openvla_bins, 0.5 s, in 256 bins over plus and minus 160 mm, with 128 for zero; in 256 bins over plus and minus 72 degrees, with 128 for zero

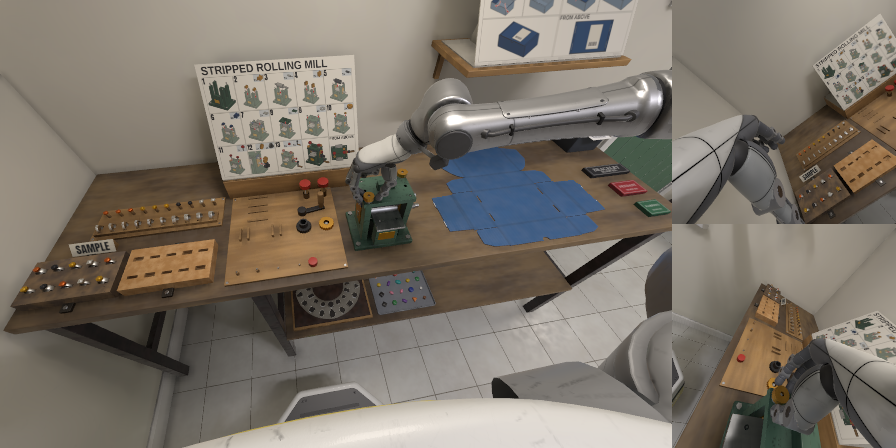R 78 -67 600, 1 62 78, -99 -12 10, 25, tips 15 30 134, 27 72 136, 5 70 135, -11 47 60. L -569 -75 259, 0 62 78, 16 77 -62, 104, tips 9 10 133, 25 -112 135, 6 -113 135, -11 -113 131. Base. Head -9 51. Camera 602, 0 -62 -78

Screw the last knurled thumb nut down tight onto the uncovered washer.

128 128 128 128 66 50 60 128 128 129 127 125 127 129 127 128 128 125 137 128 128 128 128 128 128 255 128 128 128 128 128 128 128 128 128 128 128 128 128 128 128 128 128
